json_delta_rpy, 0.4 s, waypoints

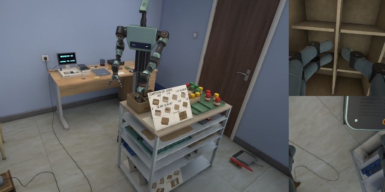R 98 -279 801, 0 1 -100, -9 100 1, 126, tips 0 -75 146, 12 74 147, -12 74 147. L 630 119 931, 6 -8 -99, -70 71 -10, 14, tips 0 16 145, 12 -15 146, -12 -15 146. Base. Camera 2151 357 1751, -89 -11 -45, -17 98 9

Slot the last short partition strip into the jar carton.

{"right": {"position": {"x": -0.1, "y": 0.0, "z": 0.0}, "rotation": {"roll": 0.0, "pitch": -0.1, "yaw": 0.0}, "index": {"index_x": 0.0, "index_y": -0.1, "index_z": 0.0}, "middle": {"middle_x": 0.0, "middle_y": -0.1, "middle_z": 0.0}}, "left": {"position": {"x": -3.6, "y": 7.2, "z": 63.4}, "rotation": {"roll": 0.0, "pitch": 0.0, "yaw": 0.5}, "thumb": {"thumb_x": 0.0, "thumb_y": -0.6, "thumb_z": 0.0}, "index": {"index_x": 0.0, "index_y": -0.1, "index_z": 0.0}, "middle": {"middle_x": 0.0, "middle_y": -0.1, "middle_z": 0.0}}}
